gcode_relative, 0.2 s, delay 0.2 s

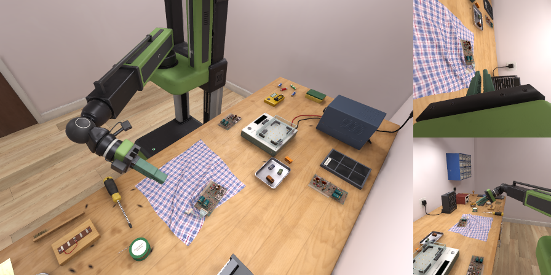R 503 607 141, -40 77 -49, -14 48 87, 8. Camera 654 931 646, -51 -49 -70, -71 70 3

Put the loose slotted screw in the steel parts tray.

G91 G1 X-18.8 Y13.8 Z-13.0 A1.6 B-9.3 C12.8 S9.1
